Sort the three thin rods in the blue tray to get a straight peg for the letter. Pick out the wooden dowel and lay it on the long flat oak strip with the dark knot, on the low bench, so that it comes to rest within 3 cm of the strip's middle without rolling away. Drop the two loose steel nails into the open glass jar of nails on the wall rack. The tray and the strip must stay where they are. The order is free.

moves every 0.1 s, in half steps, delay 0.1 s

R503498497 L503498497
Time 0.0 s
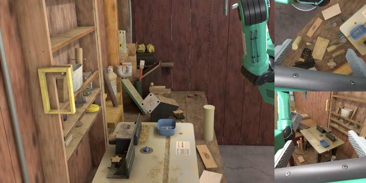C519 R660545725435509424425477562110e725627759 L619543630500600500412500453110e612531549

L502500500
L497502503502496498500
L488506509503490495500
L475512516504484491500e494500501
L464518522508476488500e494502501
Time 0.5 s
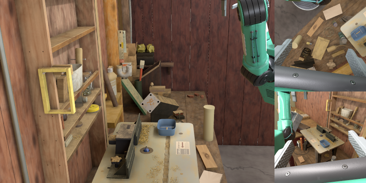C519 R660545725435509424425478562110e725627759 L617544632503600502414503449110e611532549

L453524527509470486500e492504500
L441532531508464482500e488506501
R502498498 L431540533510456479500e484506501
L421548533509450478500e482508500
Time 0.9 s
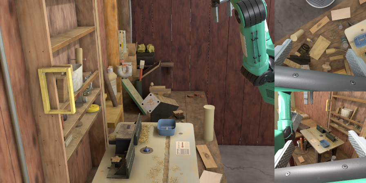C519 R660545725435509424425478562110e725627759 L606550638514599509429516431110e609533549

L411558531509446476500e481508498
L402568527509440474500e481510498
L396578520509436474500e481512498
L392588511507432474500e481514496
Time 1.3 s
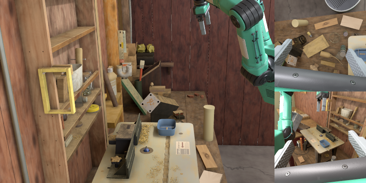C519 R660545725435509424425478562110e725627759 L586563645526594523467531411110e605535548

L388598502505430474500e479514498
L390606491502428473500e479514498
L393616480500426473500e479514498
L401622468497428474500e481512498
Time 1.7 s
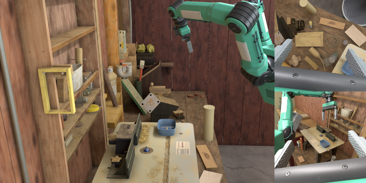C519 R660545725435509424425478562110e725627759 L560588644529587541528533410110e600539546

L409626456495428477500
L419626448493430479500
L432624439491434479500
L445620432492438481500
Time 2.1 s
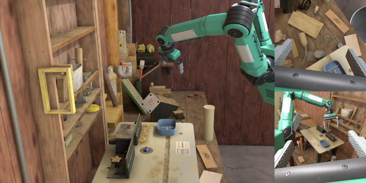C519 R660545725435509424425478562110e725627759 L544612636522584549568523431110e598542545

L456612428490442484500
L466602429491448486500
L478590433491456488500
L487578439492462490500e489510498
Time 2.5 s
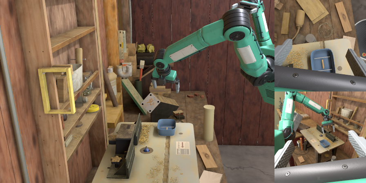C519 R660545725435509424425478562110e725627759 L535635622513585551592509462110e595544544

L492564444490468492500e491508498
L497548456492474493500
L499532467495482495500
L502518481497490497500
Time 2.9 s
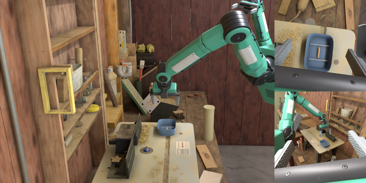C519 R660545725435509424425478562110e725627759 L533648612508587549599501483110e594546543

L502506491
hold
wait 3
L504496499
L506494499
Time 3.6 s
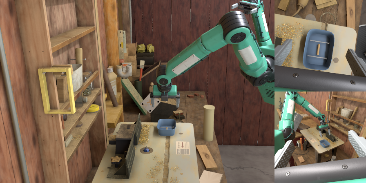C519 R660545725435509424425478562110e725627759 L533650610507587548599500486110e594546543

hold
hold
L504498499
hold
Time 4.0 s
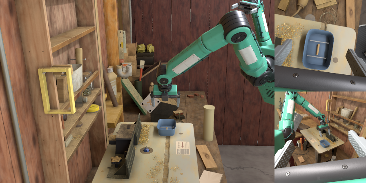C519 R660545725435509424425478562110e725627759 L533650610507587548599500486110e594546543

L504502499500500500460
L504514499500500502460
L506530499500500502460
L506550499500500500460
L506566499498500500460
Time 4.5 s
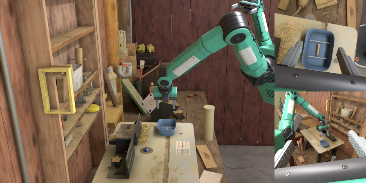C519 R660545725435509424425478562110e725627759 L534653610507587548599500486061e593547543

L506578499498500500479
L508582498
L506574499
L506562499
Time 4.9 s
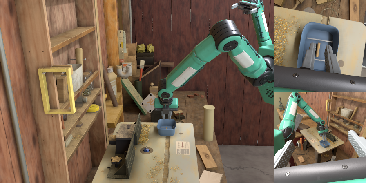C519 R660545725435509424425478562110e725627759 L534669610507588548599500486019e585555543

L503544497
L503530497
L502520500
L502514500
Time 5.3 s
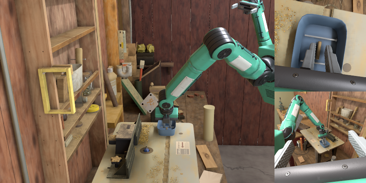C519 R660545725435509424425478562110e725627759 L535680610507588548599500486019e579562543

hold
hold
hold
L504500499
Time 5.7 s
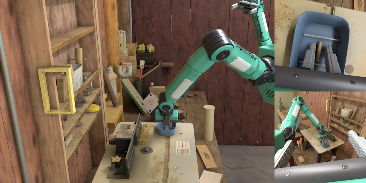C519 R660545725435509424425478562110e725627759 L535682610507588548599500486019e578563543

L502504500
hold
hold
hold
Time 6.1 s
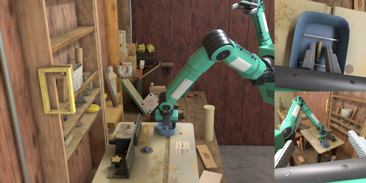C519 R660545725435509424425478562110e725627759 L535682610507588548599500486019e578563543

L502500500
L502496500
hold
L504496499
L504496499500500500481
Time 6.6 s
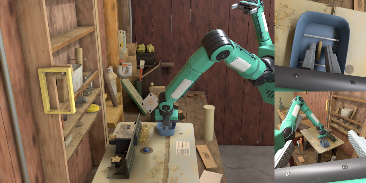C519 R659545725435509424425478562110e725627759 L534682610507588548599500486019e578563543

L503496497
hold
hold
hold
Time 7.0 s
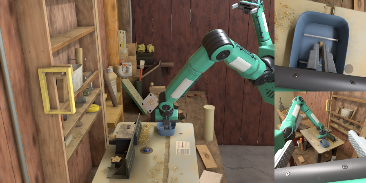C519 R660545725435509424425478562110e725627759 L535681610507588548599500486007e578562543

hold
R504496499 L504494499
R504484499e498486500 L504482499e497484505
R504468499e498470500 L504466499e495466505
R505452497e498454500 L502452500e497454505
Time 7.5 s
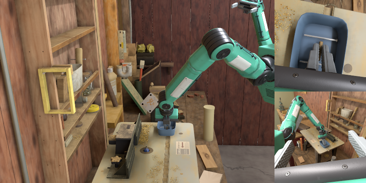C519 R659543725435509424425478562110e725626759 L535679610507588548599500486007e578561543

R505444497e496448501 L502444500e502452502
R506448499e498450500 L502448500e502456502
R504456499e498458500 L502454500e500460500
R504462499e500464498 L504460499e496464501
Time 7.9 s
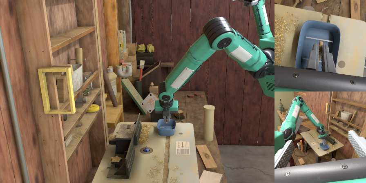C519 R660532725435509424425478562110e725616759 L535669610507588548599500486007e579551543

R504460499e500462498 L502460500e496462501
R504458499e500460500 L502458500e497460503
R504460499e500462500 L503458497e497462503
R504466499e500468498 L503464497e494464501
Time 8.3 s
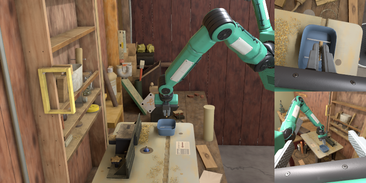C519 R660524725435509424425478562110e725608759 L535661610507588548599500486007e579543543

R506478499e502480498 L504478499e490476502
L502492500e490492502
Le495500503
hold
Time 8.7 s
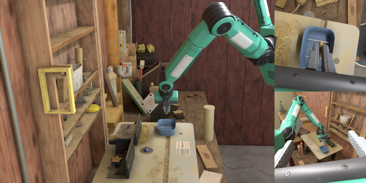C519 R660521725435509424425478562110e725603759 L535657610507588548599500486007e578538543

hold
R505498497
L511498504500498502500
L519500514502494502500
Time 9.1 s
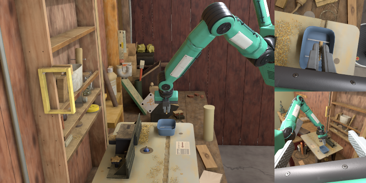C519 R660521725435509424425478562110e725603759 L535657610507588548599500486007e578538544

R504498499 L535504529502488500500
L553508546502484500500
L568510559502480502500
L578512569502478502500
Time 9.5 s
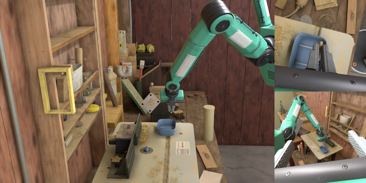C519 R660521725435509424425478562110e725603759 L543659618502587549600500495007e577536546

L581514573502476500500
L581518575504476499500
L581524573504476501500
L581532571504476501500e433536580
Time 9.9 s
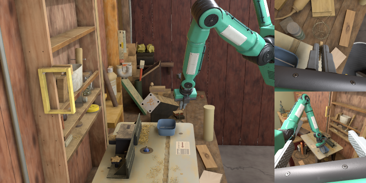C519 R660521725435509424425478562110e725603759 L559662633493586550599500513007e570533558

L578542567502478502500e425570571
L575554564502480500500
L565558554500482500500
L552554540500486500500
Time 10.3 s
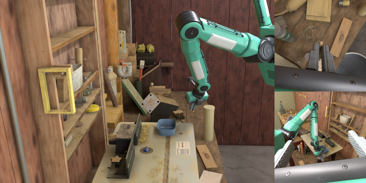C519 R660521725435509424425478562110e725603759 L576674649484586549595500530007e552554573

L544548532502488500500
L536544527502490500500
L531540522500492500500e539694404
L527540519500492500500e554684411
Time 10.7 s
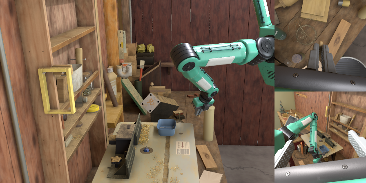C519 R660521725435509424425478562110e725603759 L582683654481586548593500537007e550578566

L527540521500492500500e551656450
L530544524500494500500e544632484
L535562529500492500500e556644496
L542582534500488500500e571658507
